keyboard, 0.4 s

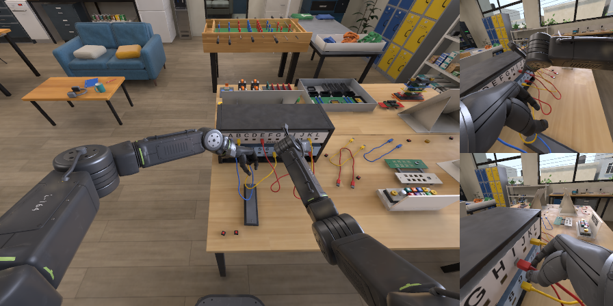R 284 565 551, -4 74 67, 100 0 5, 4, tips 13 26 105, 13 49 106, 5 37 60, -8 34 53, -18 33 49. L 79 518 382, 37 84 -40, -73 0 -69, 12, tips 13 -22 105, 13 -56 105, 6 -37 62, -8 -34 56, -18 -34 49. Base. Head 0 48. Camera 743, 0 75 67, 100 0 0

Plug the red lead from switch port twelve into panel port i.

R> d1 f1 s4 i2 q1 x4 index 0 -1 -1 ring 0 0 1
